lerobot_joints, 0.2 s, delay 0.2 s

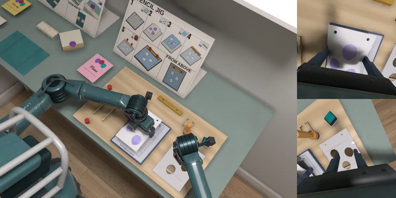R joints 71 66 -59 117 -102 102 71, 433 -322 76, 19 -9 -98, -43 -90 0, 44. L joints 88 -2 -85 75 -100 92 68, 470 -93 40, 12 -1 -99, -15 -99 -1, 103. Torso joints 258. Base. Camera 8 -358 1151, 46 24 -86, 52 -86 4
{"right_j1.pos": 71.3, "right_j2.pos": 66.1, "right_j3.pos": -58.8, "right_j4.pos": 116.6, "right_j5.pos": -102.4, "right_j6.pos": 102.1, "right_j7.pos": 71.0, "right_grip.pos": 40, "left_j1.pos": 88.2, "left_j2.pos": -2.1, "left_j3.pos": -85.2, "left_j4.pos": 75.4, "left_j5.pos": -99.8, "left_j6.pos": 92.0, "left_j7.pos": 68.2, "left_grip.pos": 94, "t1.pos": 258.0, "forward.pos": 0.0, "left.pos": 0.0, "turn_left.pos": 0.0}

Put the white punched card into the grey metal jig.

{"right_j1.pos": 71.3, "right_j2.pos": 66.1, "right_j3.pos": -58.8, "right_j4.pos": 116.6, "right_j5.pos": -102.4, "right_j6.pos": 102.1, "right_j7.pos": 71.0, "right_grip.pos": 40, "left_j1.pos": 89.2, "left_j2.pos": -9.4, "left_j3.pos": -81.9, "left_j4.pos": 58.9, "left_j5.pos": -90.9, "left_j6.pos": 99.2, "left_j7.pos": 59.9, "left_grip.pos": 97, "t1.pos": 258.0, "forward.pos": -0.2, "left.pos": -0.1, "turn_left.pos": 0.0}
